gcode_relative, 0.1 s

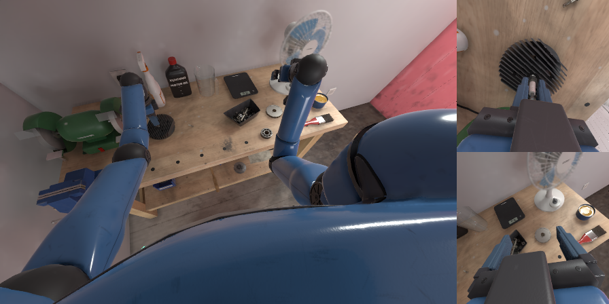R 553 -416 1178, 71 -30 -64, -39 -92 0, 94. L 706 165 957, 0 0 -100, -99 -12 0, 21. Camera 92 -21 1585, 46 -15 -88, -32 -95 0

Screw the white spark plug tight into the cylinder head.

T2 G91 G1 X0.2 Y0.4 Z0.3 A0.0 B0.0 C6.0 S21.0
